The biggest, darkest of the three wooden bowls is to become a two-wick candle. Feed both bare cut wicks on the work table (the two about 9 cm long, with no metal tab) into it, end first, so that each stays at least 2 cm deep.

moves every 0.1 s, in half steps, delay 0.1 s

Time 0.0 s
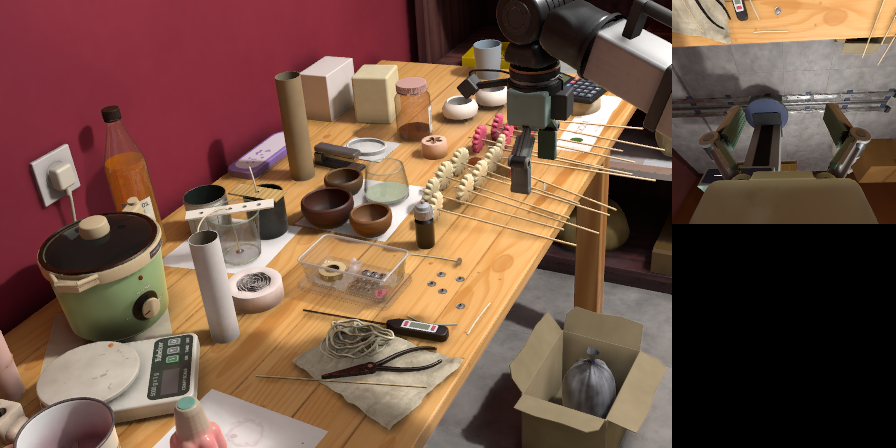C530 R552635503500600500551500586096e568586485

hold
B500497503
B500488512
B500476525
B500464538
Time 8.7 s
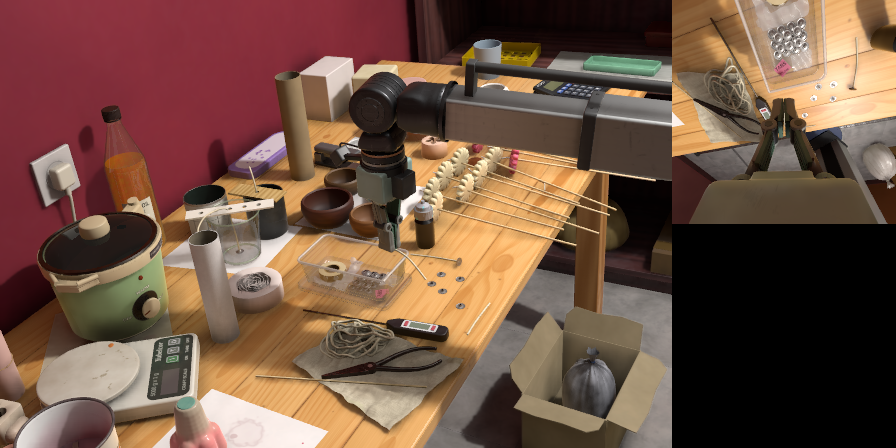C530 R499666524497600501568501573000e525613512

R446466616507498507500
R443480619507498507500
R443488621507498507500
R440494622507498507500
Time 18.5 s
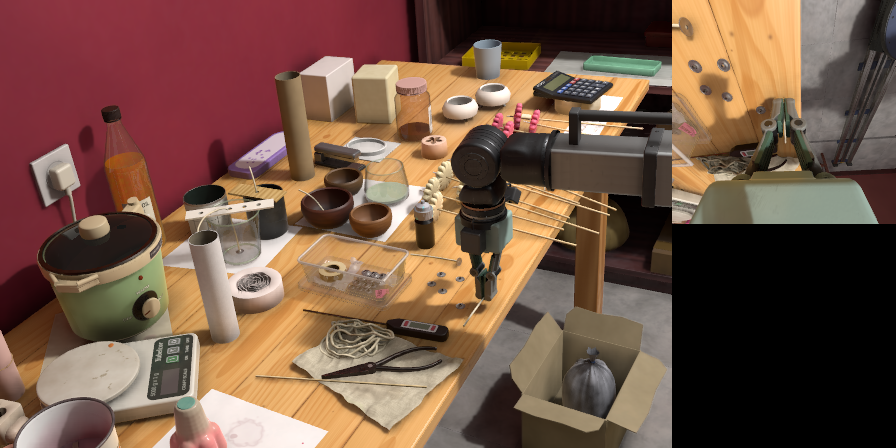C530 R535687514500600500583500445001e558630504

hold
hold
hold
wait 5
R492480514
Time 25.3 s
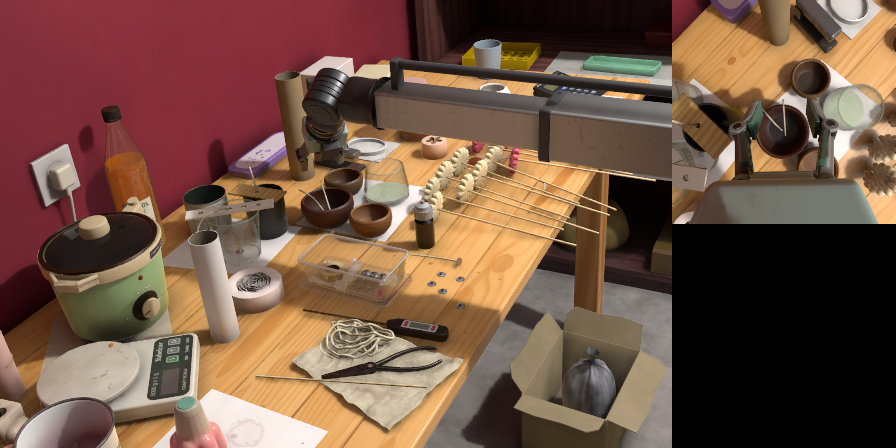C530 R473665601484577561597500525061e503622554

R507424471
R505454483
hold
hold
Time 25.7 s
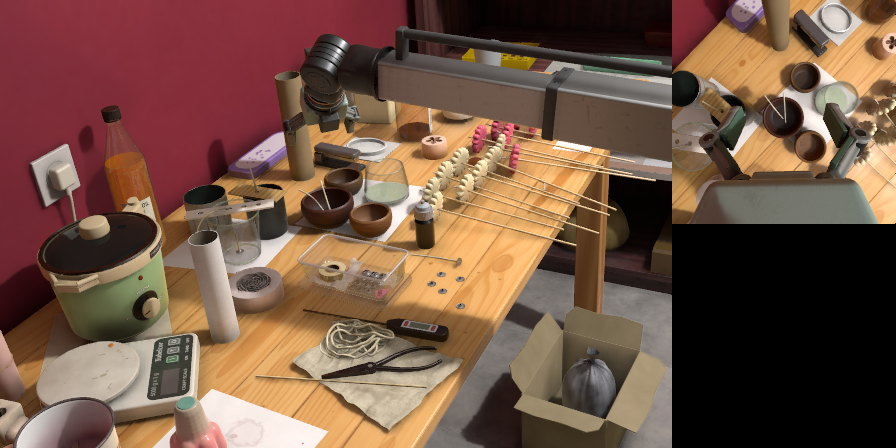C530 R474651596483577561597501525096e505609548

R500500500
hold
hold
hold
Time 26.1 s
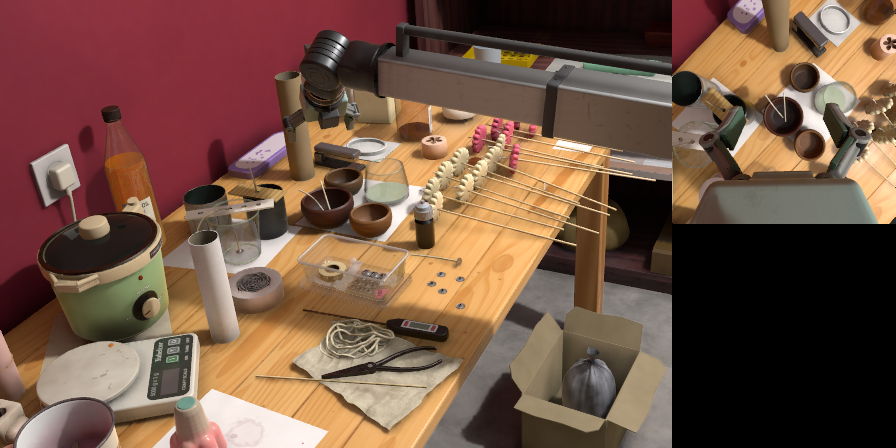C530 R474650596484577561597500525096e505608548

hold
hold
hold
hold
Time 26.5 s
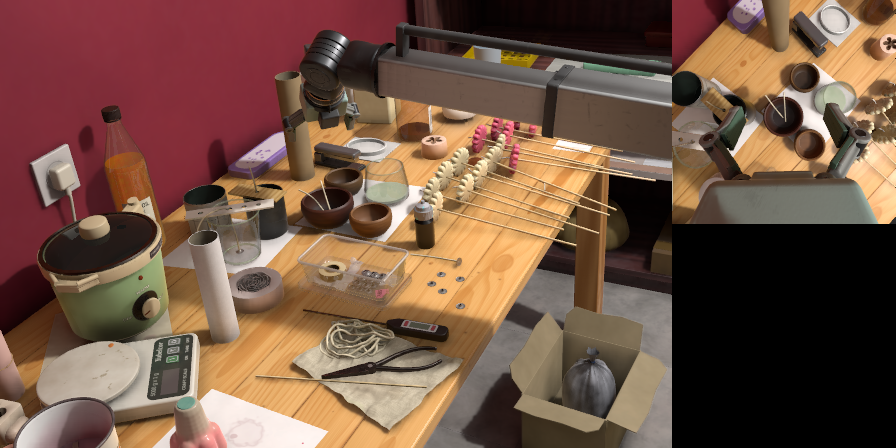C530 R474650596484577561597500525096e505608548

done
